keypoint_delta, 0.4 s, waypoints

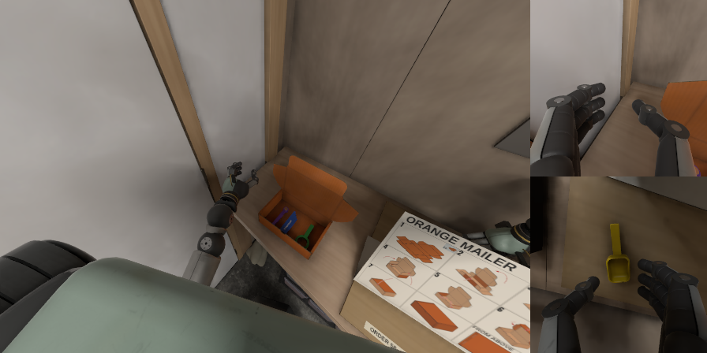R 752 656 198, 0 100 0, -96 0 27, 56, tips 0 -38 145, 23 36 146, 0 36 147, -23 36 147. L -77 522 466, 24 19 95, 96 6 -26, 39, tips 0 29 145, 23 -28 147, 0 -28 147, -23 -28 147. Base. Camera 719, 0 77 64, 100 0 0

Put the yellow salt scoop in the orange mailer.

R500534500496500501505500498t500500500i500500500m500500500r500501500 L500500500504500498496500501i500500499m500500500r500500500 B500500500
